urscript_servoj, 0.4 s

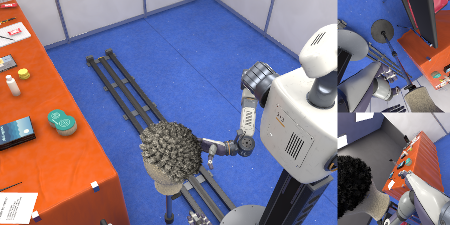R joints -39 36 -37 128 89 73 13, 316 -235 1014, 97 24 -4, 23 -97 -4, 96, tips 15 -36 106, 21 130 107, 4 130 108, -13 130 105, -30 122 87. L joints 46 39 -82 103 -93 33 -45, 439 -45 959, 4 -100 0, 0 0 100, 17, tips 15 -31 124, 21 -63 125, 4 -63 125, -12 -64 122, -28 -66 109. Torso joints 830. Base. Camera 755 387 2113, -31 -59 -74, -88 48 -1
servoj([-0.6777, 0.6298, -0.6524, 2.2387, 1.5460, 1.2805, 0.2201]) # right
rq_move(0) # right
set_thumb([0.015, -0.036, 0.106]) # right
set_index([0.021, 0.130, 0.107]) # right
set_middle([0.004, 0.130, 0.108]) # right
set_ring([-0.013, 0.130, 0.105]) # right
set_little([-0.030, 0.122, 0.087]) # right
servoj([0.8035, 0.6833, -1.4249, 1.7938, -1.6185, 0.5703, -0.7772]) # left
rq_move(209) # left
set_thumb([0.015, -0.031, 0.124]) # left
set_index([0.021, -0.063, 0.125]) # left
set_middle([0.004, -0.063, 0.125]) # left
set_ring([-0.012, -0.064, 0.122]) # left
set_little([-0.028, -0.066, 0.109]) # left
set_torso([0.830])
set_base([0.000, 0.000, 0.0000])

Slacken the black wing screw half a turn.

servoj([-0.6710, 0.6060, -0.6610, 2.2466, 1.4923, 1.3035, 0.2017]) # right
set_middle([0.004, 0.131, 0.108]) # right
set_little([-0.030, 0.124, 0.084]) # right
servoj([0.8169, 0.5449, -1.4432, 1.7149, -1.7245, 0.5614, -0.6696]) # left
rq_move(210) # left
set_little([-0.027, -0.067, 0.109]) # left
set_base([0.000, 0.000, 0.0002])
